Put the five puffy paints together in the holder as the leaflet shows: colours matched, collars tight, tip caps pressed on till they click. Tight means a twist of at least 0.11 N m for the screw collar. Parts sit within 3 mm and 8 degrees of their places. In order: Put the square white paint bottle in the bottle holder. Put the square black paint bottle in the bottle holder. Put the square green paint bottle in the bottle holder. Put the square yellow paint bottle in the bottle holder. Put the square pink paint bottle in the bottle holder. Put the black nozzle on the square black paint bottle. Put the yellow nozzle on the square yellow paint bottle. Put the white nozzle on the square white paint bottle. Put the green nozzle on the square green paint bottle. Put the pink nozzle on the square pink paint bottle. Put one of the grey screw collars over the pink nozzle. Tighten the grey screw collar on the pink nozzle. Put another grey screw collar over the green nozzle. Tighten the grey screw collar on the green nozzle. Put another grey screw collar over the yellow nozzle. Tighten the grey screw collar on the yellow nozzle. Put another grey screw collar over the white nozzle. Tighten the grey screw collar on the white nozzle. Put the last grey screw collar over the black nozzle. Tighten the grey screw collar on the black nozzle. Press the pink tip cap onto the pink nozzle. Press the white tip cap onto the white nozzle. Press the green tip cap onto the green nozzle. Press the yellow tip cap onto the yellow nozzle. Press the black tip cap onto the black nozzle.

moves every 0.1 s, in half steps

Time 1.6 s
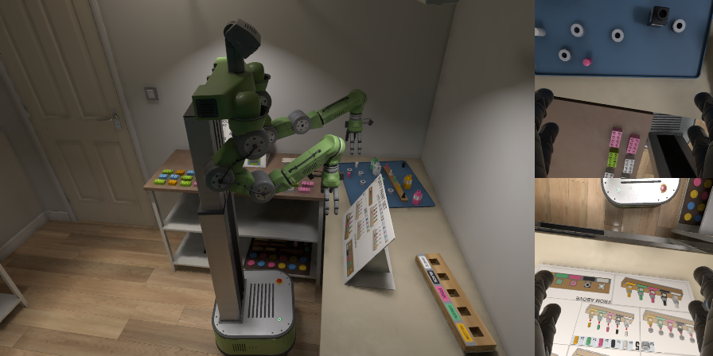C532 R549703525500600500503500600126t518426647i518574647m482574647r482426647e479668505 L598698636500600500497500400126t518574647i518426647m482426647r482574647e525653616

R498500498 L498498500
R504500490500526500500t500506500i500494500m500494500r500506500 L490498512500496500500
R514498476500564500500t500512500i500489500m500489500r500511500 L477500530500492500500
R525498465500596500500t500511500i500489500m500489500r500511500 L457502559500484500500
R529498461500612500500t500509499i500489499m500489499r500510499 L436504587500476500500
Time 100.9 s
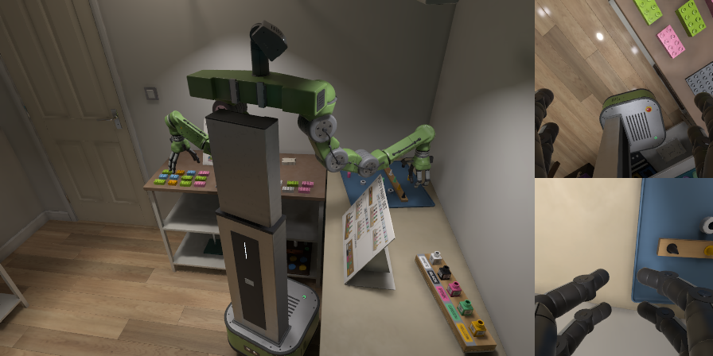C532 R663721579507600500492500600026t518479647i518520647m482521646r482479646e588676551 L375710627500600500575500567126t518574647i518426647m482426647r482574647e438673590

R510516628502484498500
R508538606
R506558578502496498500
R502580542
R502588514
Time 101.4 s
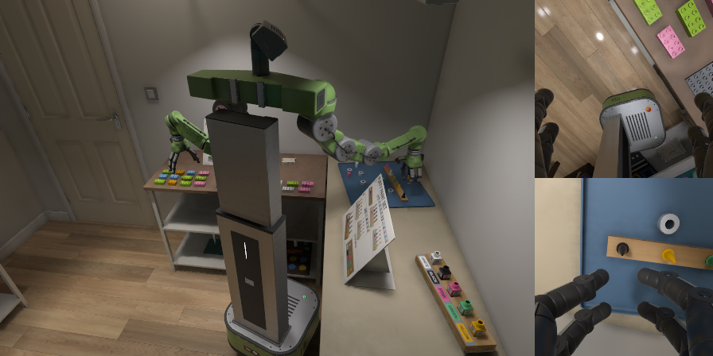C532 R665735601506600500486501599026t518479647i518520647m482521646r482479646e593670563 L375710627500600500575500567126t518574647i518426647m482426647r482574647e438673590

R500576498
R500550496
R500524496
hold
hold
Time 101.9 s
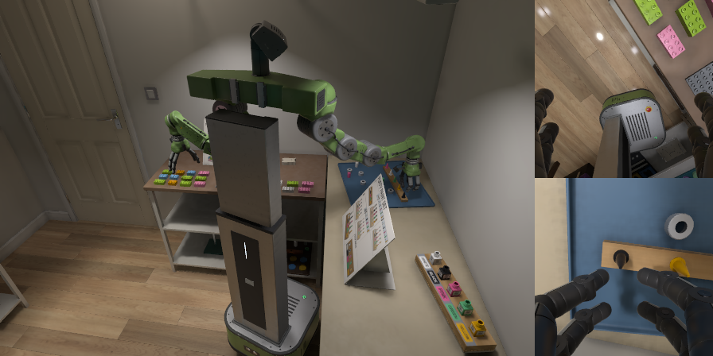C532 R665744600507600501486500599026t518479647i518520647m482521646r482479646e593671564 L375710627500600500575500567126t518574647i518426647m482426647r482574647e438673590

hold
hold
R500500496
hold
R498500496
hold
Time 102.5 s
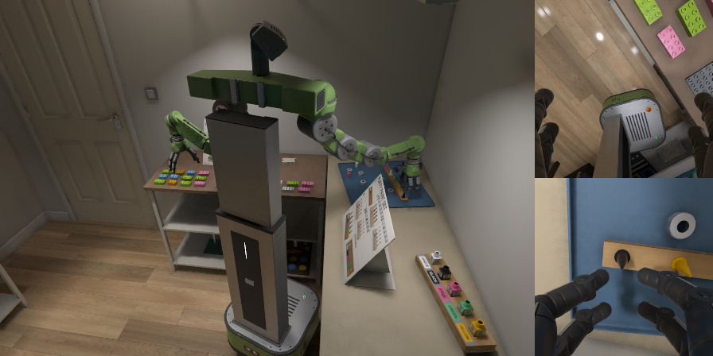C532 R665744600507600501486500599026t518479647i518520647m482521646r482479646e593671563 L375710627500600500575500567126t518574647i518426647m482426647r482574647e438673590

hold
hold
R498510498t500502500i500498500m500499500r500501500
R496522496t500507498i500491497m500492498r500509498
R496536496t500503500i500498500m500498500r500502500
R498540498t500504499i500495499m500495499r500505499e508500504
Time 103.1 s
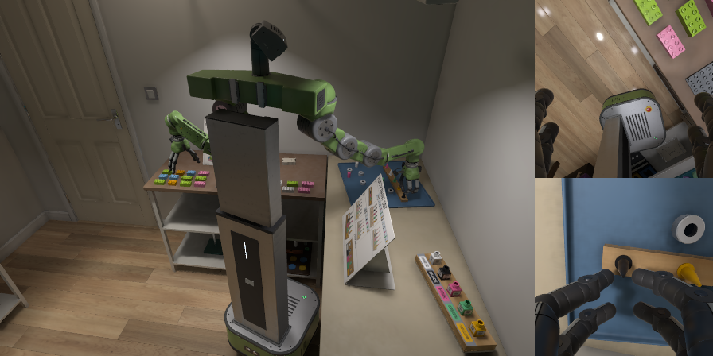C532 R665750600507600501486500599017t518483646i518516646m482517646r482484646e594671563 L375710627500600500575500567126t518574647i518426647m482426647r482574647e438673590

R498536498t500509497i500488496m500488496r500512496
R500524500t500504501i500497501m500497501r500503501
R500510500t500502501i500498501m500499501r500502501
Rt500496502i500504502m500501503r500499503
Rt500501499i500499499m500500501r500500501
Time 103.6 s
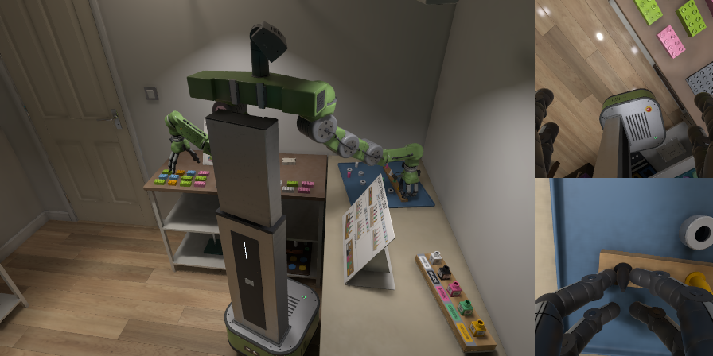C532 R665754600507600501486500599013t518485647i518514647m482512646r482488647e595670564 L375710627500600500575500567126t518574647i518426647m482426647r482574647e438673590

R498498498t500510496i500487495m500489495r500511495
Rt500518492i500476489m500478489r500522489
Rt500520490i500472485m500475485r500526485
R498494498m500479488r500521488
R498476498t500519490
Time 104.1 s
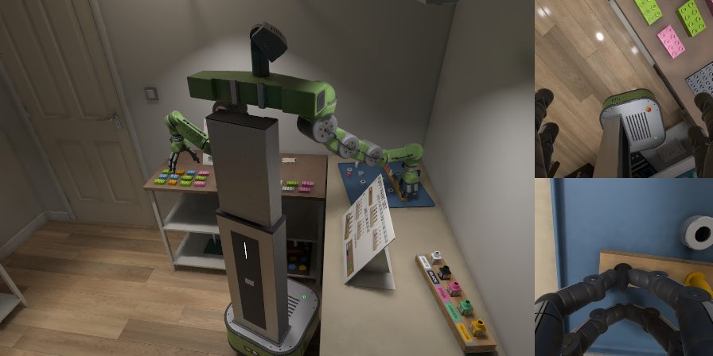C532 R665754600507600501486500599007t518489646i518511645m482505643r482495643e595671564 L375710627500600500575500567126t518574647i518426647m482426647r482574647e438673590

R500452500t500519491m500480489
R500418500
R498394498
R496390492
R496406478
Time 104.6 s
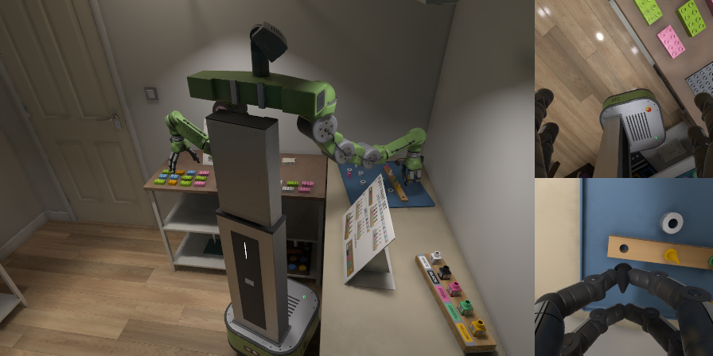C532 R665732599508600502486500599007t518489646i518511645m482505643r482495643e592673562 L375710627500600500575500567126t518574647i518426647m482426647r482574647e438673590

R494430444
R494450410
R492472380498502502500
R489484366498504502500
R487492362498504502500
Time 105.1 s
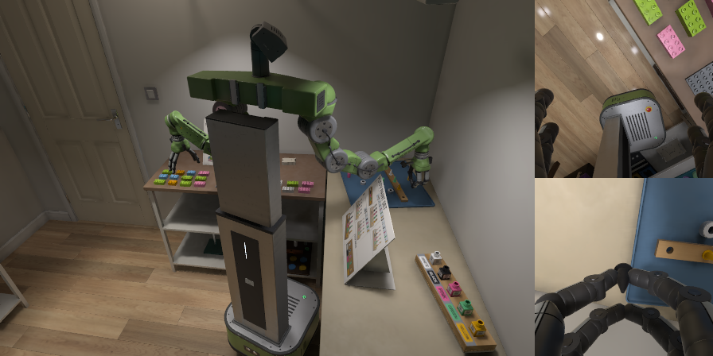C532 R663722573508600502488499599006t518489646i518511645m482505643r482495643e587678551 L375710626500600500575500567126t518574647i518426647m482426647r482574647e438673590

R489494362498504502500
R489496362498504502500
R489496360498506502500
R490494360
R490494360498504502500
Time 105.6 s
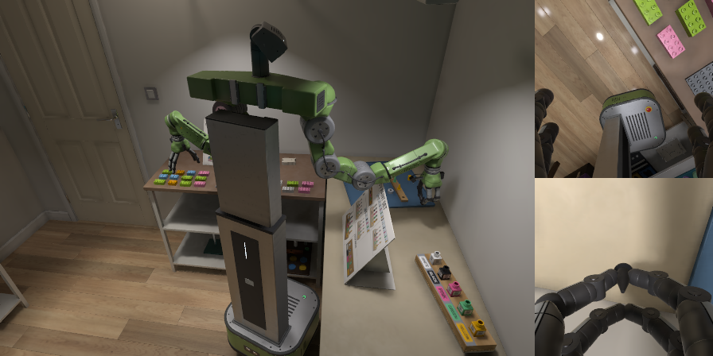C532 R660721539508600501491500600006t518489646i518511645m482505643r482495643e582681536 L375710627500600500575500567126t518574647i518426647m482426647r482574647e438673590

R490496360496504502500
R490496362496506502500
R490494362498506500500
R490494364
R488494364498504500500
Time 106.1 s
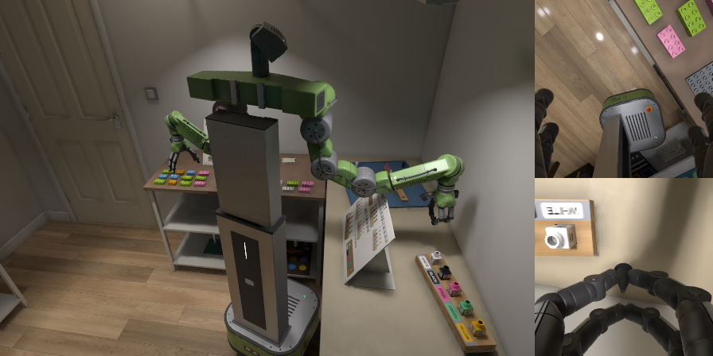C532 R657720503507600500495500600006t518489646i518511645m482505643r482495643e581680522 L375710626500600500575500567126t518574647i518426647m482426647r482574647e438673590

R488494364498504500500
R488496364498504500500e508474444 Le500502500
R490498366498504500500
R490506378
R492520396498502500500
